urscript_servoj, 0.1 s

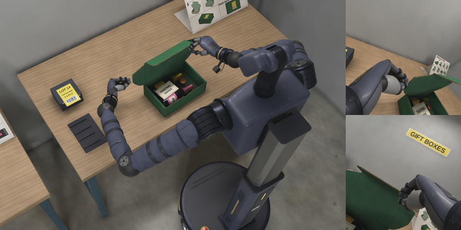R joints 49 39 -73 130 -14 -63 79, 518 -19 1072, 61 33 -72, 71 20 68, 2, tips 15 37 124, 21 54 126, 4 55 125, -13 53 122, -28 58 109. L joints 13 59 -24 86 135 -33 -6, 563 304 979, 15 -93 -34, -99 -16 0, 0, tips 14 -41 123, 21 -51 125, 4 -49 125, -13 -51 122, -28 -53 109. Torso joints 765. Base. Camera -468 717 2502, 43 -28 -86, -50 -87 4
servoj([0.8488, 0.6877, -1.2731, 2.2613, -0.2475, -1.0914, 1.3772]) # right
rq_move(249) # right
set_thumb([0.015, 0.037, 0.124]) # right
set_index([0.021, 0.054, 0.126]) # right
set_middle([0.004, 0.055, 0.125]) # right
set_ring([-0.013, 0.053, 0.122]) # right
set_little([-0.028, 0.058, 0.109]) # right
servoj([0.2219, 1.0227, -0.4154, 1.5009, 2.3623, -0.5804, -0.1017]) # left
rq_move(255) # left
set_thumb([0.014, -0.041, 0.123]) # left
set_index([0.021, -0.051, 0.125]) # left
set_middle([0.004, -0.049, 0.125]) # left
set_ring([-0.013, -0.051, 0.122]) # left
set_little([-0.028, -0.053, 0.109]) # left
set_torso([0.765])
set_base([0.000, 0.000, 0.0000])

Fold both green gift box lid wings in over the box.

servoj([0.9281, 0.8035, -1.2486, 2.2545, 0.0350, -0.9384, 1.3412]) # right
rq_move(255) # right
set_thumb([0.015, 0.042, 0.124]) # right
set_index([0.021, 0.052, 0.126]) # right
set_middle([0.004, 0.051, 0.125]) # right
set_ring([-0.012, 0.051, 0.122]) # right
set_little([-0.028, 0.053, 0.109]) # right
rq_move(253) # left
set_thumb([0.015, -0.044, 0.123]) # left
set_index([0.021, -0.049, 0.124]) # left
set_ring([-0.013, -0.052, 0.122]) # left
set_base([0.000, 0.000, 0.0001])
